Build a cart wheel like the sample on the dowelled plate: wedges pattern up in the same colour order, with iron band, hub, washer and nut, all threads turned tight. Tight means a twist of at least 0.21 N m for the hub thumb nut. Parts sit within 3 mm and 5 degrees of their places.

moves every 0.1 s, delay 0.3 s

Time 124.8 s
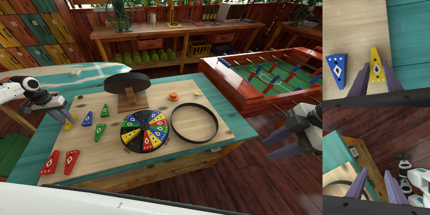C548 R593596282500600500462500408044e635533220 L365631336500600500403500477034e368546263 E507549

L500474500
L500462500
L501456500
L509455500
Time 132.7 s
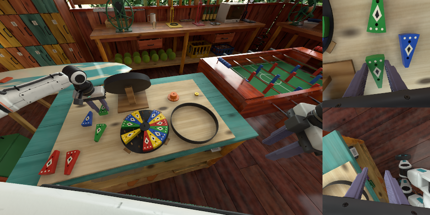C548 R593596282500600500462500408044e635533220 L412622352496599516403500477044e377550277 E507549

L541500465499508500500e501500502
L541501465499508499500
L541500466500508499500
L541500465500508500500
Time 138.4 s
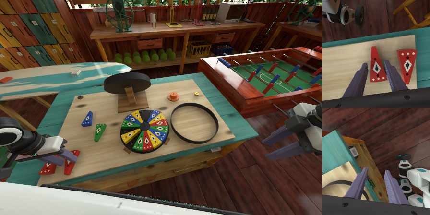C548 R593596282500600500462500408044e635533220 L396630283500600500403500478045e361525228 E507549

L500499500500500500460
L500500500500500500460
hold
L500500500500500500463
hold
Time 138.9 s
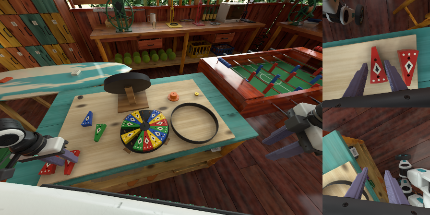C548 R593596282500600500462500408044e635533220 L396630283500600500403500478045e361525228 E507549

L500498500
L500489500
L501479501
L507473506
L514473512
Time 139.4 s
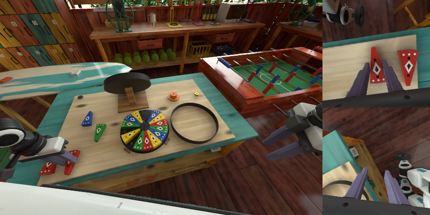C548 R593596282500600500462500408044e635533220 L396630283500600500403500478034e361525228 E507549

L526482522
L535494530
L539500534
L540500534
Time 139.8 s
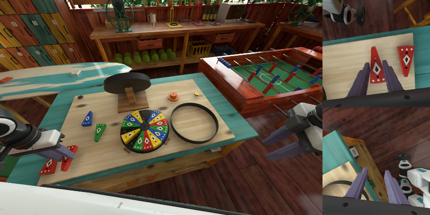C548 R593596282500600500462500408044e635533220 L399620285500600500403500477034e361524227 E507549

L540500533
L539500533
L539500534e522521549
L539500534e525515547
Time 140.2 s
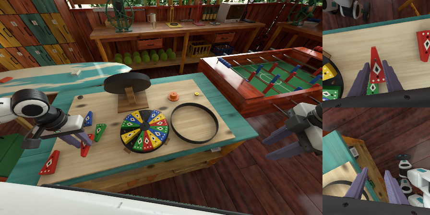C548 R593596282500600500462500408044e635533220 L415618299500600499403500478034e362537248 E507549

L539500534e529516544
L540500533e532515541
L540500533
L539500534
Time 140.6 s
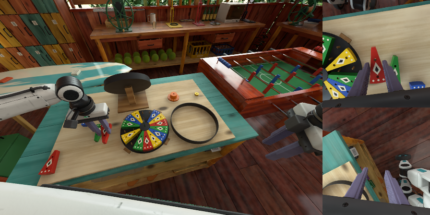C548 R593596282500600500462500408044e635533220 L432618314500600499403499477034e372547270 E507549

L539500533
L539500533
L539500533
L537501532
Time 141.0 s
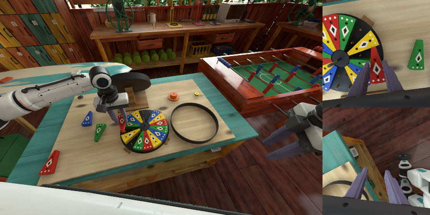C548 R593596282500600500462500408044e635533220 L450618328500600499403499477034e388553287 E507549

L528508524
L517514515
L507511507
hold
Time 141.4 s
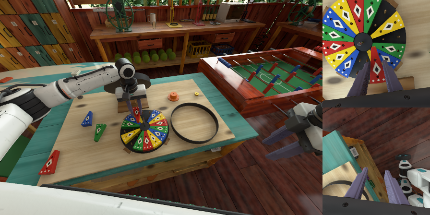C548 R593596282500600500462500408044e635533220 L467618343500600499403499477034e406554299 E507549

hold
hold
L500503500
L500505500
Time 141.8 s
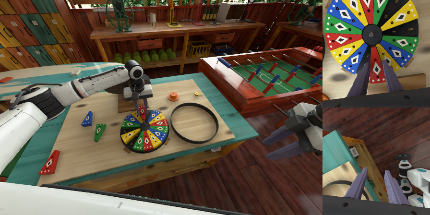C548 R593596282500600500462500408044e635533220 L472622347500600500403500477034e412556301 E507549

L500507499
L499508499
L499510500
L500509500500500500511
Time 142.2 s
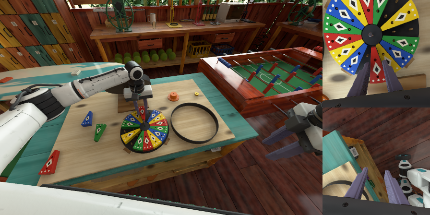C548 R593596282500600500462500408044e635533220 L471623347500600500403500477034e412557301 E507549

L500506500
L500502500
hold
hold
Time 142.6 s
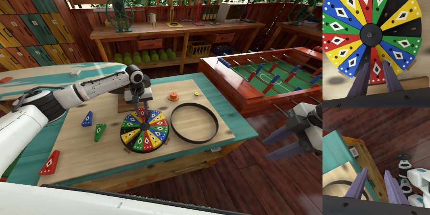C548 R593596282500600500462500408044e635533220 L471627346500600500403500478034e412558300 E507549

hold
L500498500
L498488500e496491501
L494478498
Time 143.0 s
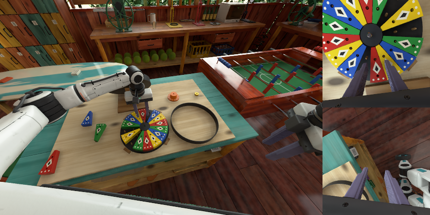C548 R593596282500600500462500408044e635533220 L471628346500600500403500478045e412559300 E507549

L479479490500502500500
L464486482500503500500
L455493479500504500500
L452498478499504500500
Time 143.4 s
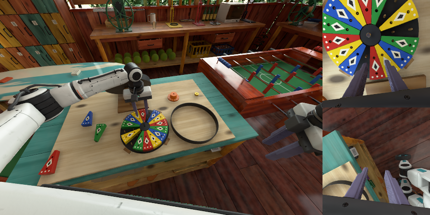C548 R593596282500600500462500408044e635533220 L470623346500600500403500478045e410556301 E507549

L452500478499504500500
L452501478499504500500
L452501478499504500500
L452500478500504500500
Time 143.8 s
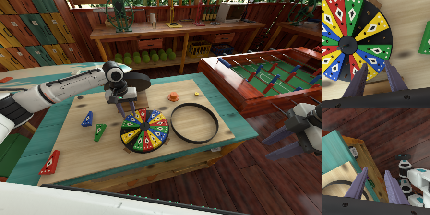C548 R593596282500600500462500408044e635533220 L452619338500600501401500483045e393554291 E507549

L453500478500504500500
L455501478499504501500
L464506483499503501500
L476510489
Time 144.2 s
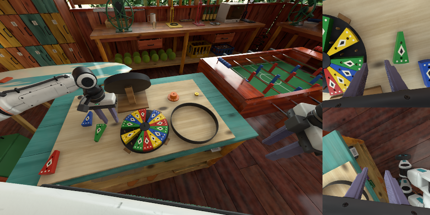C548 R593596282500600500462500408044e635533220 L431619328501600501401501489045e376550276 E507549

L488508494500501500500
hold
L500500500
hold
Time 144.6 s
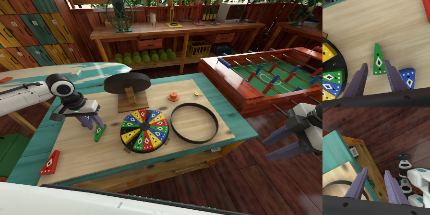C548 R593596282500600500462500408044e635533220 L415622321500600500400500494045e368545263 E507549

hold
hold
L500509500
L500518499
L500520499
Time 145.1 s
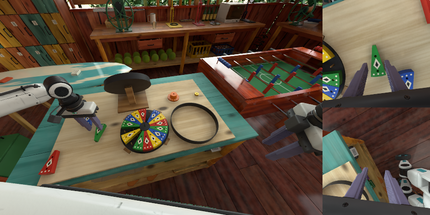C548 R593596282500600500462500408044e635533220 L414622320500600500400500494045e367545262 E507549

L499517500
L500510500
hold
L500500500
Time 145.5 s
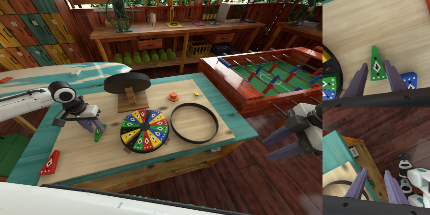C548 R593596282500600500462500408044e635533220 L414628320500600500400500494045e368547262 E507549

L500500500500500500460
L500500500500500500460
L500500500500500500460
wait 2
L500500500499500500490
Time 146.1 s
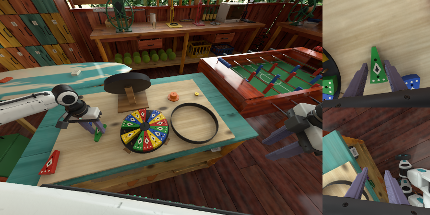C548 R593596282500600500462500408044e635533220 L414631320500600500400500494045e368547262 E507549

L500498500499500500490
L500488500500500500490e498493499
L501477500
L506468502500501500500
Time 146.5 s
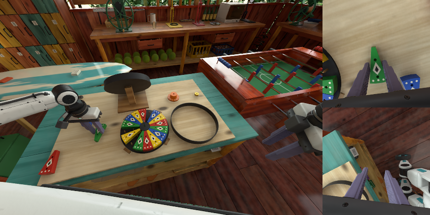C548 R593596282500600500462500408044e635533220 L414631320500600500400500494034e368548263 E507549

L512465505
L525467511500503500500
L537470516500504500500
L544475518500504500500
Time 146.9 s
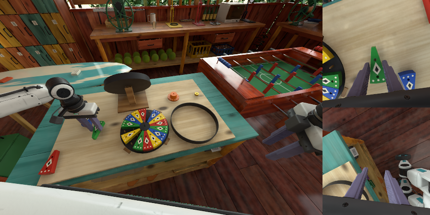C548 R593595282500600500462500408044e635533220 L415622320500600500400500495034e368544263 E507549

L546480519500504500500
L547485520500505500500e532501539
L548489520500505500500
L549493520500504500500
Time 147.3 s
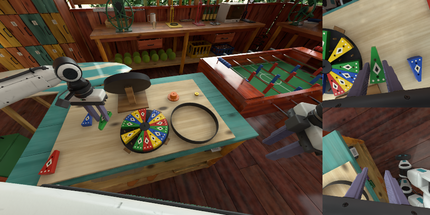C548 R593596282500600500462500408044e635533220 L429608326500600500400500500034e375546275 E507549

L549497521500504500500
L549499521501505499500
L549501520501505499500
L546507520501504500500
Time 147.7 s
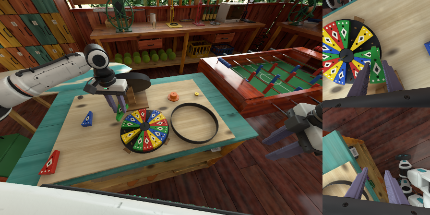C548 R593596282500600500462500408044e635533220 L451603335500600499400500507034e391547292 E507549

L541516518501504500500
L527530511501503499500e523509506
L511540504
L502537502
